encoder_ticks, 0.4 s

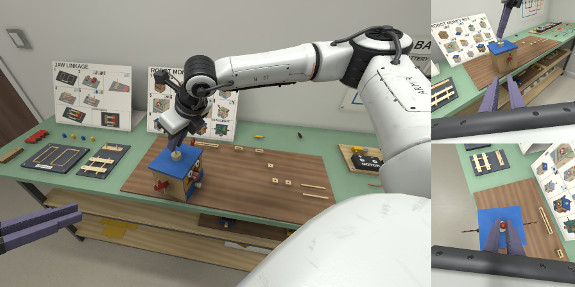R joints 107 54 -108 110 -102 63 46, 548 -228 191, 45 10 -89, 24 -97 1, 14. L joints 47 44 -53 89 -61 54 -67, 516 55 159, 12 -91 -39, -99 -13 0, 20. Torso joints 378. Base. Head -39 40. Camera 136 -53 557, 60 -48 -64, -63 -78 0
3265,2666,822,3299,889,2766,2568,14,2582,2551,1447,3066,1354,2661,1281,20,378,0,0,2048,1608,2504

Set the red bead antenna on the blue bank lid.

3264,2663,821,3297,888,2769,2572,24,2582,2551,1447,3065,1354,2661,1281,20,378,0,0,2048,1608,2504
